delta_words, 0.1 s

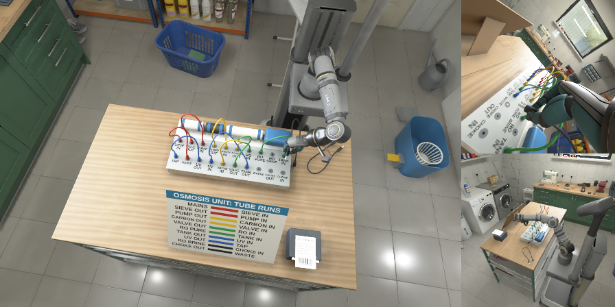R 243 971 503, -12 99 7, -98 -13 17, 2, tips 15 30 105, 13 50 106, 6 38 52. Base. Camera 1191, 2 89 45, 100 -2 0

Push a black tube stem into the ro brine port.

R left 12 down 35 away 14 tipaway 16 ccw 2 tipright 4 close 2t501512496i502486496m500500500 B500500500
